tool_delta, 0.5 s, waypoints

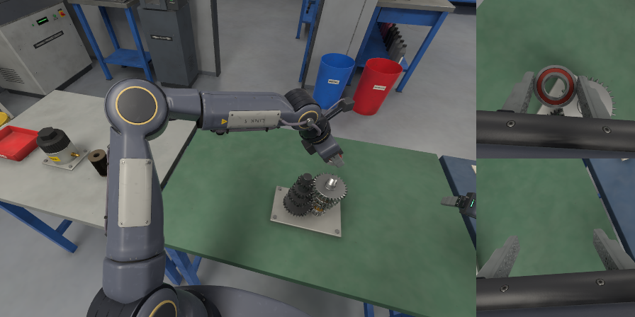R 539 482 262, 31 79 53, 87 0 -49, 90. L 263 475 431, 60 79 14, 22 0 -98, 51. Base. Camera 700, 0 75 66, 100 0 0

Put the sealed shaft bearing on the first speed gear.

R500500500 L488556485502500496490 B500500500
